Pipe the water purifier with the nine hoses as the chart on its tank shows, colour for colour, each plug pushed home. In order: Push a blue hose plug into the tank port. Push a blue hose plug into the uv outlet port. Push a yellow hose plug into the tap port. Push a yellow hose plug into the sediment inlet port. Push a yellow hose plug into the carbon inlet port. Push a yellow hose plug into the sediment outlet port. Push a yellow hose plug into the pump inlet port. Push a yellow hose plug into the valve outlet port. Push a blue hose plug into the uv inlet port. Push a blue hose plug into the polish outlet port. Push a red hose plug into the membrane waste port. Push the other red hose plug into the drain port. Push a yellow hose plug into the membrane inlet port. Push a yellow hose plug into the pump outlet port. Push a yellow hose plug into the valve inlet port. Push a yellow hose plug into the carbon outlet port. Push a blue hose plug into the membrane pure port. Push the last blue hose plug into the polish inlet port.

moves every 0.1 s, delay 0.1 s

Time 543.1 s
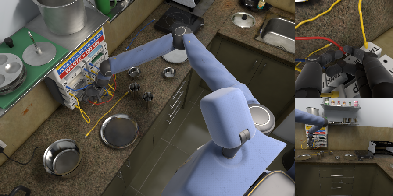C557 R403845473452588507418459460000t500487669i515507675m485475619e543731490

R498498500500501499500
R496497501499502498500
R492496503499503498500
R490496505499504497500
R490496504499503497500
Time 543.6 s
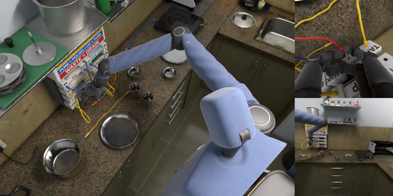C557 R401845474454589508416460463000t500487669i515507675m485475619e539731489

R491496503499502498500
R495498503
R497499501
R498500500
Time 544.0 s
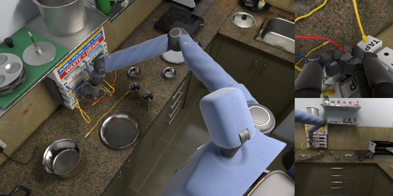C557 R398844476456590508414461465000t500487669i515507675m485475619e537731487

R497501500
R497500500
R497499500
hold
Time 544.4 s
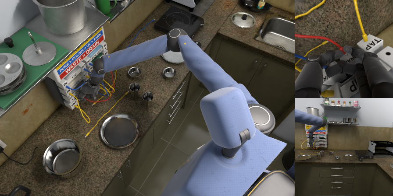C557 R397845477456590508414462465000t500486669i515507674m485475619e536731487

hold
Rt500508499i500494499
Rt500513496i500492498
Rt500518492i500488497
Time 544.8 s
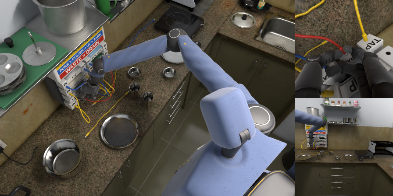C557 R397845477456590508414462465000t500487670i515508675m485475619e536731487

Rt500518491i500484494
Ri500480491
Rt500515492i500478489
R498498499
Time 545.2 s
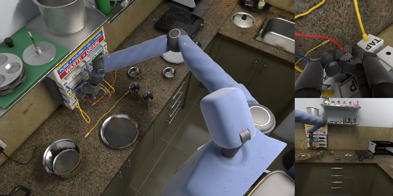C557 R397845477457590508414462465000t500488671i515509677m485475619e536731487

R497497499e496498498
hold
hold
Rt500505495i500493495
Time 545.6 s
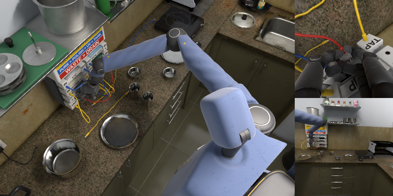C557 R397844477457590508414462465000t500488671i515508676m485475619e535730486

Rt500504495i500491493
Rt500503496i500489493
Rt500506495i500485491
Rt500510494i500483491m500501502
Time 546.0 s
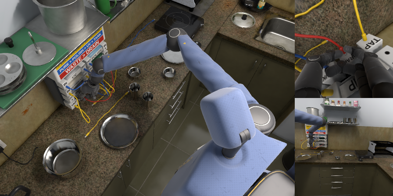C557 R396844477456589508415461465000t500485669i515507674m485474618e535730487

Rt500515492i500482491m500502502
hold
Rt500507499i500498500m500501500
R498498499501500500500t500513496i500496501
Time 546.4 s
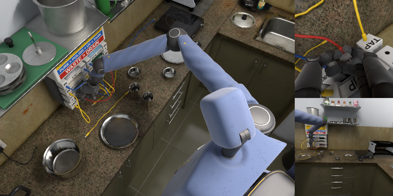C557 R397844477456589508415461465000t500486669i515506674m485475619e536730487

R498497499502501502500t500518492i500493500m500501501
Rt500520490i500489498
R498498500501500503500t500519490i500485494
R496498500504499507500t500517491i500481490m500499500
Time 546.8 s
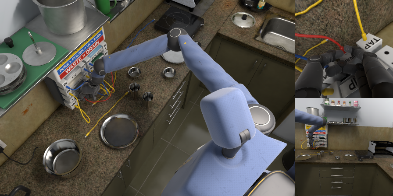C557 R397844477454588510415460465000t500488671i515509677m485475619e537730487

R496498501507500510500
R495498502505500508500
R494498502
hold
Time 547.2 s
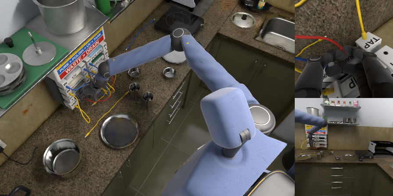C557 R396844478446583515420455462000t500487672i515507675m485475619e541733489

hold
Rt500489500i500512502
Rt500484501i500513501
Rt500486499i500513501
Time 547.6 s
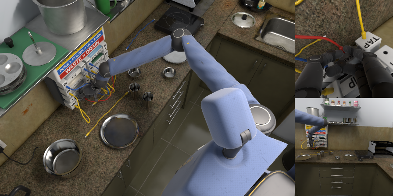C557 R395844478445582515420454462000t500483671i515509675m485474619e541733489

Rt500493498i500515502
R498498500500501500500t500504499i500519504
Rt500507500i500523506
Rt500506501i500524506
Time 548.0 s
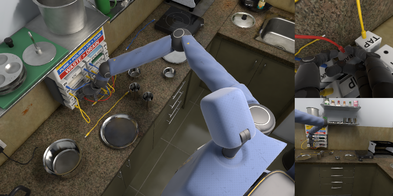C557 R395844478445582515420454461000t500475670i515514674m485474619e541733489

Ri500524506
Rt500501501
R496497500i500524505
Ri500524505
hold
R496497499i500524505
R499498498501499503500
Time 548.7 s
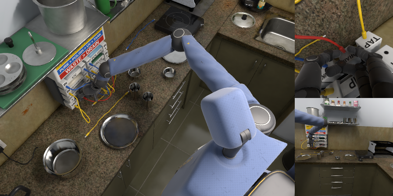C557 R395844478445582515420454461000t500480672i515518675m485474619e541733489

R504500496502498506500i500524505
R510502494503496510500t500501499i500522505e527509511
R514503492504495512500
R515504492504495510500t500503496i500496500
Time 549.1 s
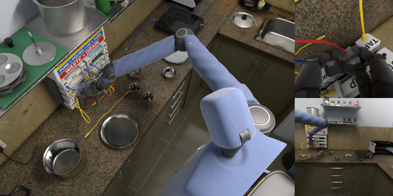C557 R398845476437576516427448456004t500480671i515540680m485474619e550735493

R512502493503497507500i500486498
R505499495501498504500t500501499i500485498
Rt500500501i500490498
R500500498t500500501i500495499
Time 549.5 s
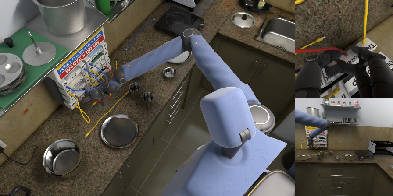C557 R401845474430570515433444451000t500482668i515528679m485474619e556738495

hold
hold
hold
Rt500515499i500482496
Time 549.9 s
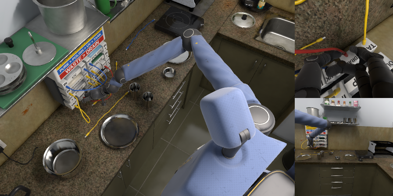C557 R401846475430570515433444451000t500482669i515525678m485474619e556738495

Ri500479493
Ri500479492
Ri500486494
hold
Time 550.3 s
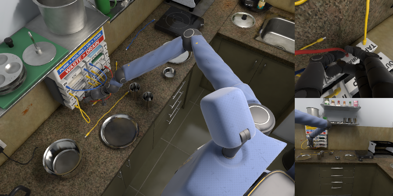C557 R402846474430570515433444451000t500493670i515509674m485474619e556738495

hold
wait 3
R494499503
R489500507
R487500508t500507497
